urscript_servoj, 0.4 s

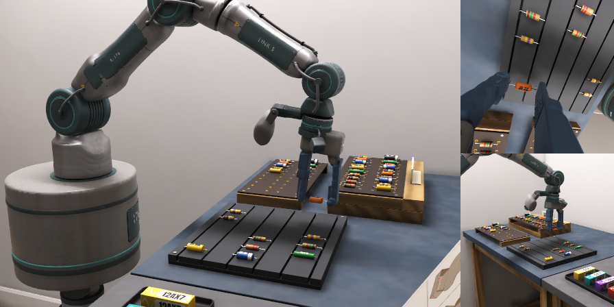R joints 27 45 77 -1 65 -94, 584 -292 66, -12 5 -99, -91 39 13, 50. Torso joints 161. Camera 392 -1283 394, 3 97 -23, 100 -3 -1
servoj([0.4789, 0.7799, 1.3440, -0.0161, 1.1404, -1.6373])
rq_move(114)
set_torso([0.161])

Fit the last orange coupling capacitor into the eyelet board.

servoj([0.3395, 0.6917, 1.4695, 0.0060, 1.1074, -1.5087])
rq_move(131)
